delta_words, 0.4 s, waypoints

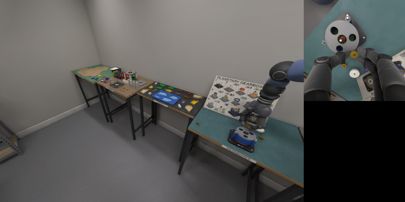R 613 518 489, 0 100 -1, -14 1 99, 19, tips 0 -24 177, 15 18 178, -15 18 179. Base. Camera 615, 0 56 83, 100 1 0

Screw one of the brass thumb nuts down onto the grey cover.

R right 2 ccw 46 open 4t500500499i500503500m500504499 B500500500
